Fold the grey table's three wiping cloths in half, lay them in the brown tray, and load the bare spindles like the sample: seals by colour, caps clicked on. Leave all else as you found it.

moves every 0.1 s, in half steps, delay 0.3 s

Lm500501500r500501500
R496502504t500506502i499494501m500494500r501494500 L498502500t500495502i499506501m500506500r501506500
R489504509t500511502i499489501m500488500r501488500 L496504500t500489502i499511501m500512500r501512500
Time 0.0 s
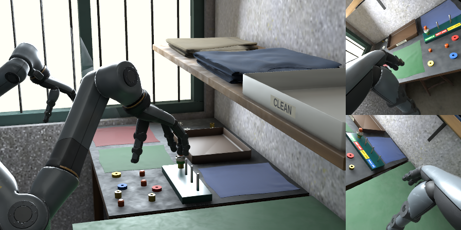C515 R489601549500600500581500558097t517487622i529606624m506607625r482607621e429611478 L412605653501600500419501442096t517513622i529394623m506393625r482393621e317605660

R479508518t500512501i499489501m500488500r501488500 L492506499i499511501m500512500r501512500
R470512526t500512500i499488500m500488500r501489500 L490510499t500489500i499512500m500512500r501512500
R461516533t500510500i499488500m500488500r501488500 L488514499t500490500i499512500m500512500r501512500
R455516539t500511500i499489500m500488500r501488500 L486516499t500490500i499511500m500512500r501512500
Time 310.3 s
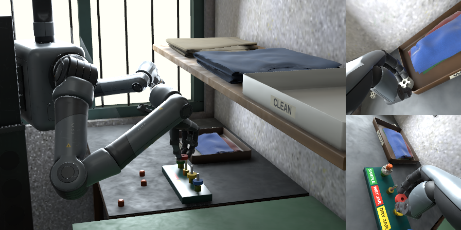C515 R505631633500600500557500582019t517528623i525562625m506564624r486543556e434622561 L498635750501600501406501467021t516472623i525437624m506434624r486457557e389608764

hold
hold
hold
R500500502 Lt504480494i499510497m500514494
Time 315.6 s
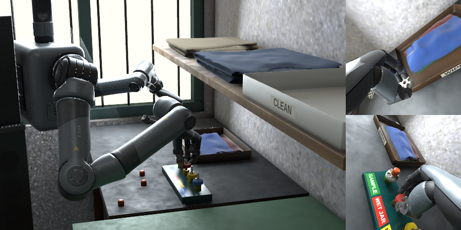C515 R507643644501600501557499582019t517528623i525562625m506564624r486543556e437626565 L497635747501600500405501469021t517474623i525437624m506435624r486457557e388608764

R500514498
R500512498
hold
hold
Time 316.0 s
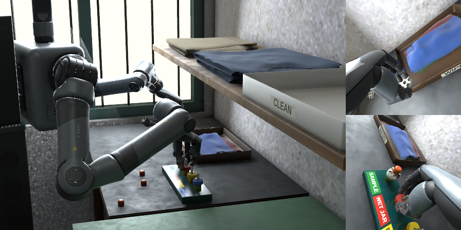C515 R507644644501600501557499582019t517528623i525562625m506564624r486543556e436626565 L497635747501600500405501469021t517474623i525437624m506435624r486457557e388608764

R502512498 Lt501485496
R502516498
R500518498
R500518498
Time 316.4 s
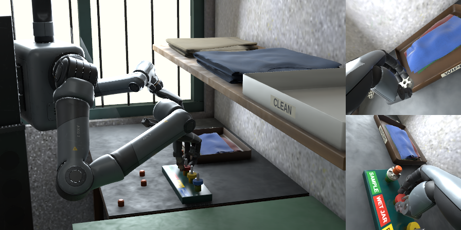C515 R507644644501600501557499582019t517528623i525562625m506564624r486543556e436626565 L497635747501600500405501469021t517474623i525437624m506435624r486457557e388608764

R502520498
Ri499482493m500483493
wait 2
R500522498
hold
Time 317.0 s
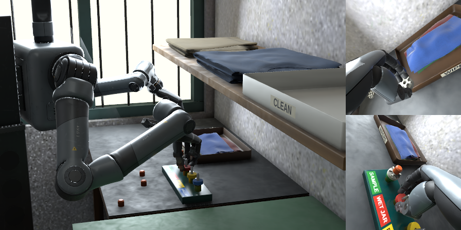C515 R507644644501600501557499582019t517528623i525561625m506564624r486543556e435626565 L497635747501600500405501469021t517474623i525437624m506435624r486457557e388608764

hold
R502504498500500502500t502520494i499490497m500490497
Rt500502500i500499500m500499500
R502506498t500499500i500501500m500500499
R500504498t500499500i500501500m500502500 Lt500486497
Rt500499500i500502500m500502500
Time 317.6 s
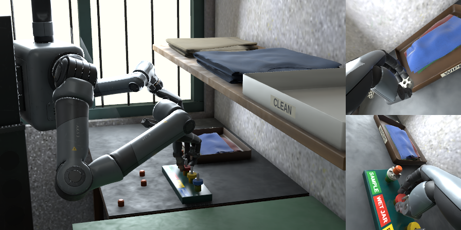C515 R507644644501600501557499582020t517527623i525562625m506565624r486543556e435626565 L497635747501600500405501469021t517474623i525437624m506435624r486457557e388608764

Rt500498500i500502500m500502500
Rt500493500i501511500m500508500r500499503
Rt500489500i502517499m500512500r500498506
Rt500492500i501513499m500509500r500497507 Lt502485497i500505499
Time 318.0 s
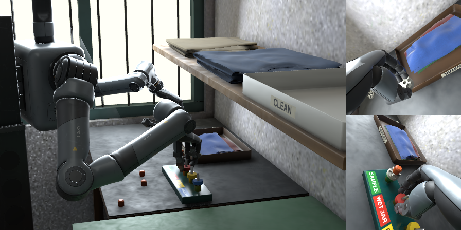C515 R507644644500600501557499582024t516525624i525564625m506567624r486543556e435626565 L497635747501600500405501469021t516474623i525438624m506435624r486457557e388608764

Ri501505499r500499506
Rr500500504
R500496500i500499500r500500503 L500500498
R500486500 L498498494
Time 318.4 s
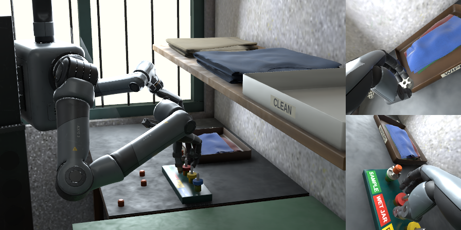C515 R507645644500600501557499582046t516516624i526578624m506577624r487541562e435626565 L497635747501600500405501469021t516474624i525438624m506435624r486457557e388608764

R500472500498500500500t500501500 L497496490
R498458500 L497496484
R498448498 L496494476
R495448486 L493490465500502498500
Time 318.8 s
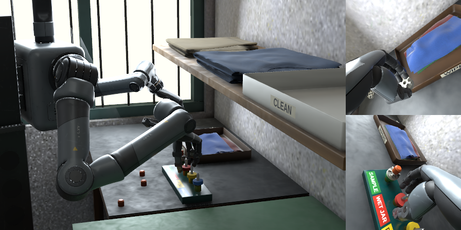C515 R507643644500600501557499582047t516515624i526578624m506578624r487540566e436626565 L497635746501600500405501469021t516474624i525438624m506435624r486457557e388608764

R488456471498498502500 L490490453500506498500
R482474450498494502500 L487490437500512498500t503485496
R477488436500492500500 L485490429502514496500
R474496428500492500500 L484490425502516494500
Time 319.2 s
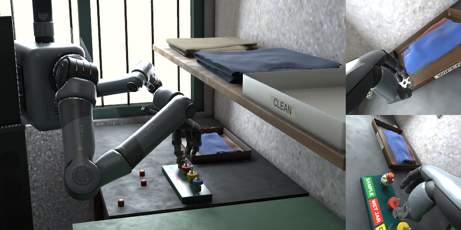C515 R507632642500600500557500582046t516516624i526578624m506578624r487540566e441625564 L496633740501600500405501470021t516474624i525438624m506435624r486457557e389610763

R474498426500494500500 L484490425500516496500
R474498428498494500500 L486490425500516496500
R474498428498494502500 L488492425500516496500
R474498428498494502500 L492494425500516496500
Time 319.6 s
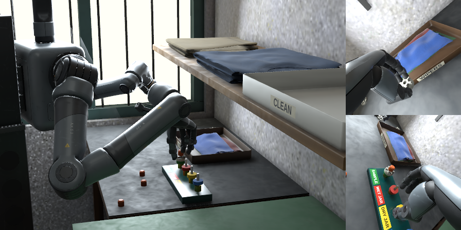C515 R502629628500600500553500585046t516516624i526578624m506578624r487540566e427621559 L492631725505600501402505480021t517474624i525437624m506435624r486457557e390612760

R474498428500494502500 L498494424498514494500
R473498430500492500500 L500496422498514494500
R473498430498492500500 L502496424498516496500e533506483
R473498430498494502500 L502496424498516496500e535504483
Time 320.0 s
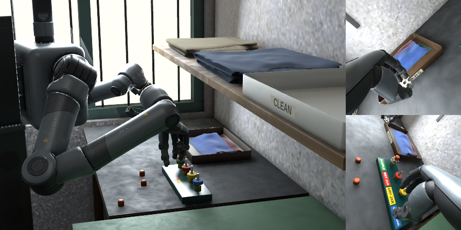C515 R497629614500600500549500587046t516516624i526578624m506578624r487540566e416617558 L490630710507600501401507491021t517474624i525437624m506435624r486457557e393614758

R473496430498494502500 L502496424500516494500
R473496430500494502500 L502496424500514494500
R474496428500494502500 L502496424498514496500
R473498430498494500500 L502496424498516496500
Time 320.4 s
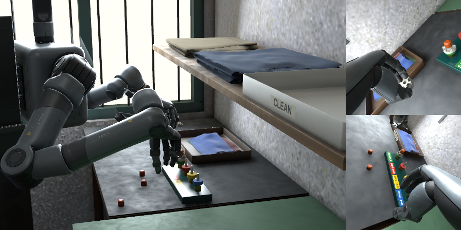C515 R491628599500600500545500589046t516516624i526578624m506578624r487540566e405613558 L491629693511599499401511502021t517474624i525437624m506435624r486457557e400616754

R477498438498494500500 L506498424498516496500
R484496453 L512498427498514496500
R489496465 L520500427500514498500
R494498477 L526504428500514500500t500485496i500505498
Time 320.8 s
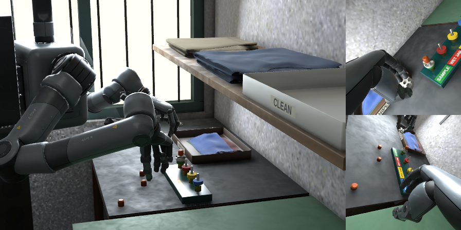C515 R485627583500600500541500591046t516516624i526578624m506578624r487540566e398609559 L491628677515599498402515513021t517474624i525437624m506435624r486457557e408618748

R497498484 L528504428500514500500i500505498e547490462
R497496486 L528504430498514498500t501482495i500506498m500512494e545486461
R497496486 L528504430498514500500t502480494i500508498m500513494
R497496486 L528504430498514500500t503478493m500514493
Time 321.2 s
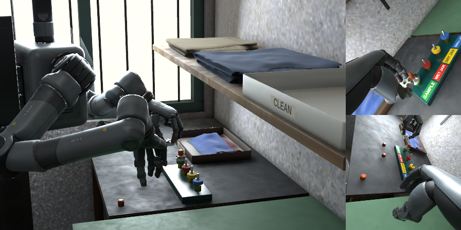C515 R482627575500600500539500592046t516516624i526578624m506578624r487540566e395606559 L495628661516599496404516523021t517474624i525437624m506435624r486457557e418618739

R497496486 L528502430500514498500
R497496486 L528502428500514498500i500508497
R495496486 L529502430498512500500t502480494i500509497
R495496486 L529504430498512500500e539470459
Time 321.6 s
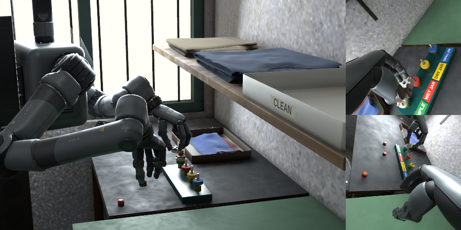C515 R482626572500600499539500592046t516516624i526578624m506578624r487540566e395605558 L501629645515599494407516533021t516473624i525437624m506435624r486457557e427615730

R497496486 L527504432498514500500e548450472
R499498488 L525502440500512498500e548440480
R499498490 L522502450500510498500e542442481
R496498494 L515502463e527456484
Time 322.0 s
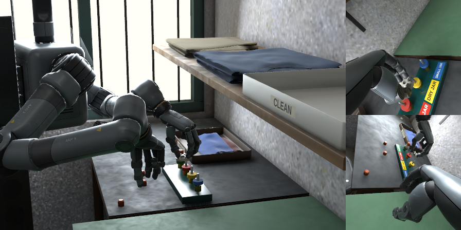C515 R481625568500600500539500592046t516516624i526578624m506578624r487540566e395604557 L508630628514599493411516543021t516473623i525437624m506435624r486457557e438607718

R498498496 L510500477498504500500e517472489
L505498490
hold
L500500500
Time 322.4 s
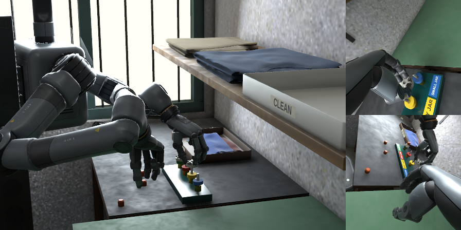C515 R481625566500600500539500592046t516516624i526578624m506578624r487540566e394604557 L512631617514599493414516549021t516473623i525437624m506435624r486457557e445598714

hold
hold
L500500498e504490500
L502500494e508482499
L505500490e510480495
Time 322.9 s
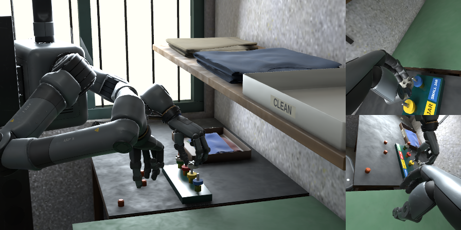C515 R481625566500600500539500592046t516516624i526578624m506578624r487540566e395604557 L513631617514599492415517549021t516473623i525437624m506435624r486457557e445597714

L507498488t503479494m500515493e511482491
L509498487e511480489
L509500485e511478487
L507500485t503484496i500506498m500513494e509480487
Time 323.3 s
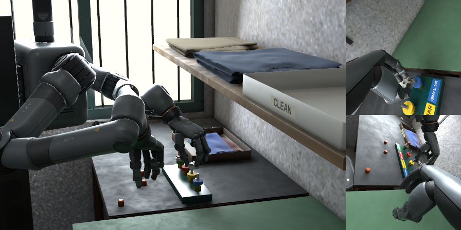C515 R481625566500600499539500592046t516516624i526578624m506578624r487540566e394604557 L513631615514599492415517549021t516473623i525437624m506435624r486457557e446594714

L505502486t502486497i500505499m500511495e507484488
L505506490i500505499e507484492
L504508496i500505499e504486500
L502508500i500505498e506484500
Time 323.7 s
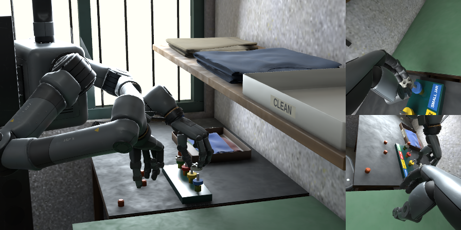C515 R481625566500600499539500592046t516516624i526578624m506578624r487540566e395604557 L515631612514599492415516549021t516473624i525437624m506435624r486457557e448590711

L500506502e504488502
Le502494502
hold
L500500500
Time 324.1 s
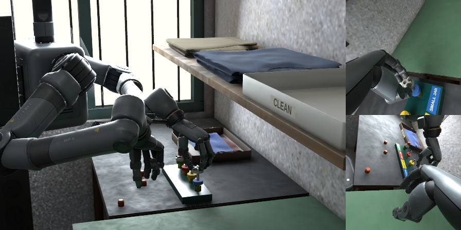C515 R481625566500600499539500592046t516516624i526578624m506578624r487540566e394604557 L516632611514599492415517549021t517474624i525437624m506435624r486457557e450587710

hold
hold
L500502500e502492500
L500504500e504486500
L502504502e506484500
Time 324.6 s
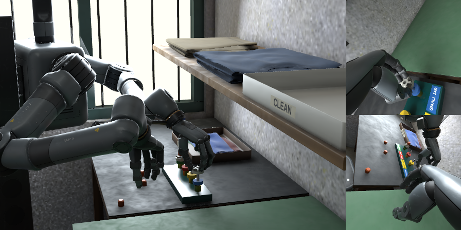C515 R481625566500600500539500592046t516516624i526578624m506578624r487540566e394604557 L516633611514599492415517549021t517474624i525437624m506435624r486457557e450586710

L500506502e506486498
L500510500e504486500
L500510500e504488498
L500510500e502488500
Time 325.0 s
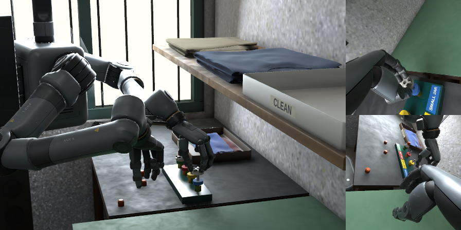C515 R481625566500600500539500592046t516516624i526578624m506578624r487540566e395604557 L516634611514599492415516549021t517474624i525437624m506435624r486457557e451583710

L500510500e502488498
L500510500e502488498
L498510500e504486496
L500510500e504488494
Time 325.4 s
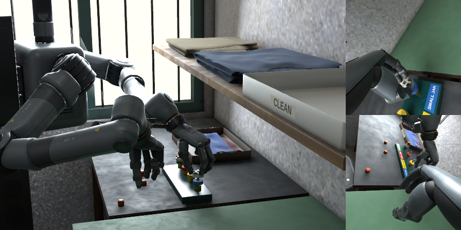C515 R481625566500600499539500592046t516516624i526578624m506578624r487540566e394604557 L516636611514599492415517549021t517474624i525437624m506435624r486457557e452580710

L500510502e502492498
L500508500e502486498
L500508500e502484498
Le502486496
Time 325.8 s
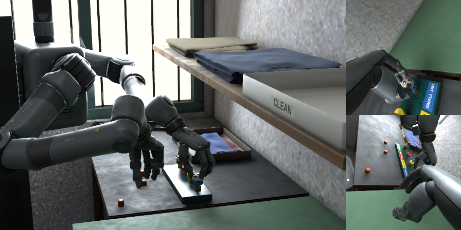C515 R481625566500600500539500592046t516516624i526578624m506578624r487540566e394604557 L516638611514599492415516549021t517474624i525437624m506435624r486457557e452578709

L500506500t501483495i500505499m500511495
R500500500 Lt501481494i500506498m500513494
L500500500t502478493i500508498m500514493
Li500508498
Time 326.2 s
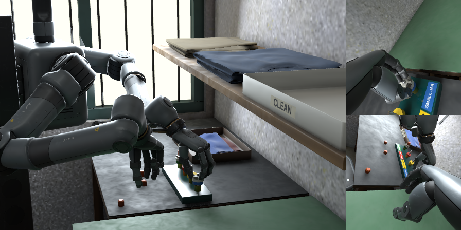C515 R481624566500600499539500592046t516516624i526578624m506578624r487540566e394604557 L516639611514599491415517550021t517474624i525437624m506435624r486457557e453575709

Lt502479494i500508498
Li500508498
hold
hold
hold
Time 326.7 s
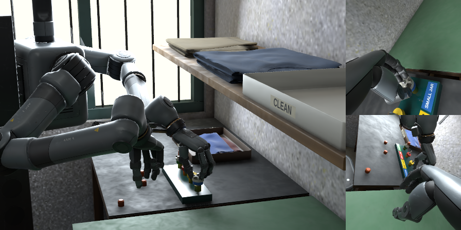C515 R481625566500600500539500592046t516516624i526578624m506578624r487540566e394604557 L516639611514599492415517550021t516473623i525437624m506435624r486457557e453575709

L500506502
L500512502
L500514502
L500516502
L500514500
L500512500
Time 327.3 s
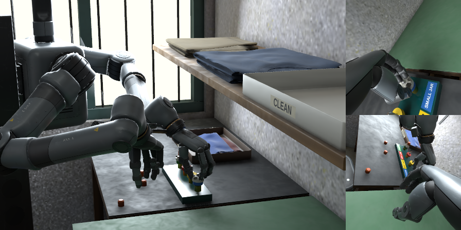C515 R480624566500600499539500592046t516516624i526578624m506578624r487540566e394604557 L516640611515599491415517550021t516473624i525437624m506435624r486457557e453576709

L500516500
hold
L500518502
hold
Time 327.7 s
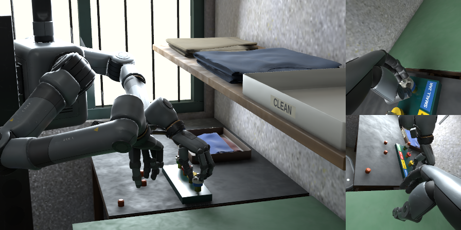C515 R480624566500600499539500592046t516516624i526578624m506578624r487540566e394604557 L516640611515598491415517549021t516473624i525437624m506435624r486457557e453576708

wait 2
L500520502
hold
Lt503477492i499509497m500511496
hold
L502502500500500500500t502481494i499507498m500509497
L502502500502500502500t501493499i500503500m500504499
L502504500t500501500i500501500m500500499
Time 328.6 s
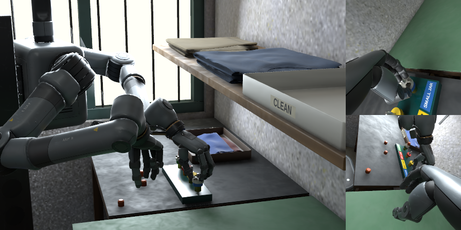C515 R480624566500600499539500592046t516516624i526578624m506578624r487540566e394604557 L516640611515598491415518549021t516473623i525437624m506435624r486457557e452577709

L500502502502498502500t500502500i500499500m500499499
L500502502t500502500i500498500m500498500
Lt500502500i500498500m500498500
Lt500505500i501494500m500495500r500500501
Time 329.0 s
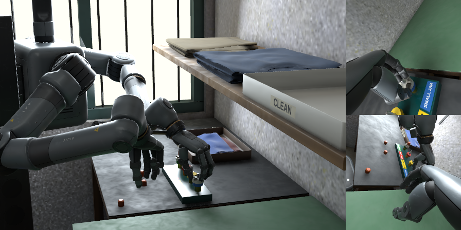C515 R481624566500600500539500592046t516516624i526578624m506578624r487540566e394604557 L516640611515599491415517549024t516475623i525436624m506433624r486457557e453576709

L500500500t500510500i501486500m500489500r500501505
Lt501511500i502480500m500488500
Li501486500r500501505
Li500495500r500501505
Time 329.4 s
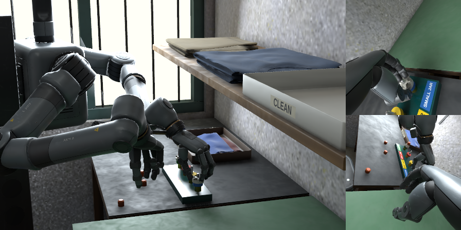C515 R481624566500600499539500592046t516516624i526578624m506578624r487540566e394604557 L516640611514599491414517549030t516478623i525433624m506430624r486457557e453576709

Li500501500
L500498500t500502501i500501501m500498501r500501504
L500486500t500502500r500501502
L500472502i500499500m500498500e506464502
